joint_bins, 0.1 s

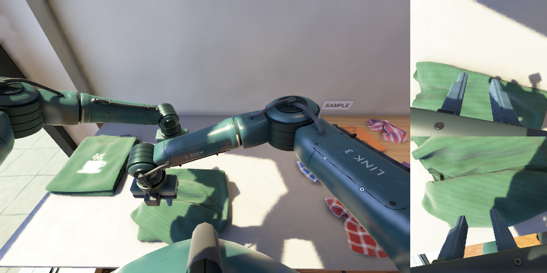R joints 88 -9 -106 88 -95 74 100, 343 130 936, 6 1 -100, -1 -100 -1, 33. L joints 96 23 -119 84 86 -57 -116, 555 112 937, 24 -1 -97, 0 -100 2, 33. Torso joints 468. Base. Head 0 41. Camera 113 0 1403, 75 0 -66, 0 -100 0

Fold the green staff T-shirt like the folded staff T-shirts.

128 128 128 128 128 128 128 77 128 128 128 128 128 128 128 76 128 128 130 128 128 128
